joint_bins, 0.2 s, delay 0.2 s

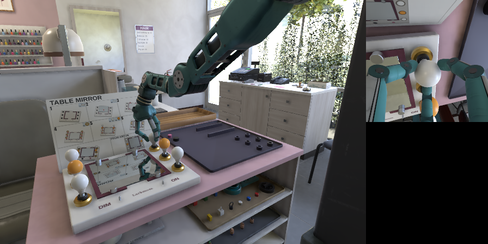R joints -4 48 43 21 -77 122, 622 49 90, -13 -22 -97, -48 -84 26, 38, tips 0 -26 152, 24 14 152, -24 14 153. Torso joints 790. Base. Camera -177 359 427, 82 -48 -30, -51 -86 -2

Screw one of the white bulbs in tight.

128 128 127 132 122 111 74 128 126 128 130 129 128 127 129 128 128 128 128 128
